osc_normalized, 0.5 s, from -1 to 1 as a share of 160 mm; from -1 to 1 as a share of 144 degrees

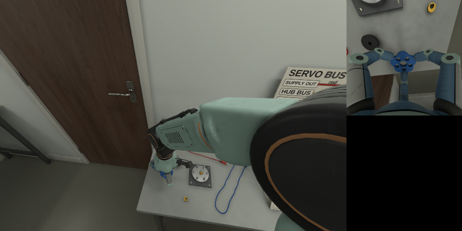R 324 282 60, 0 -2 -100, -78 63 -1, 46, tips 0 -32 134, 26 15 132, -27 16 133. Base. Camera 60 221 625, 74 10 -66, 13 -99 0

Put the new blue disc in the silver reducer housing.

[0.136, -0.569, 0.050, 0.003, 0.003, 0.170, 0.55, 0.000, 0.000, 0.000, 0.000, 0.000, 0.000, 0.000, 0.000, 0.000, 0.000, 0.000, 0.000]
